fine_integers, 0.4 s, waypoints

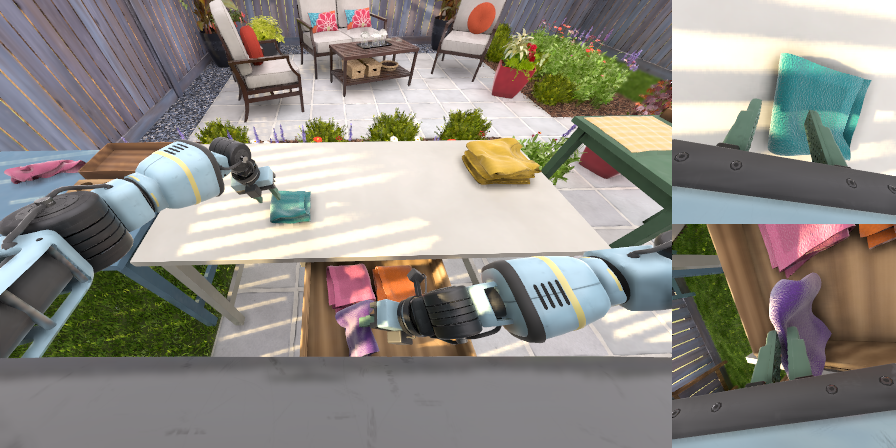R 310 -72 814, 14 55 -83, 0 -83 -55, 10. L 686 216 839, 27 -17 -95, 5 -98 19, 50. Base. Head 0 52. Camera 162 0 1360, 62 0 -78, 0 -100 0
30959,-7154,81364,-25528,509,-1791,952,68626,21567,83934,29328,1132,3938,4967,0,0,0,-12,8990

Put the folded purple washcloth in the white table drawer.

31410,-20000,74139,-27203,351,-1983,760,68623,21584,84011,29330,1134,3949,4968,2,1,0,13,8983
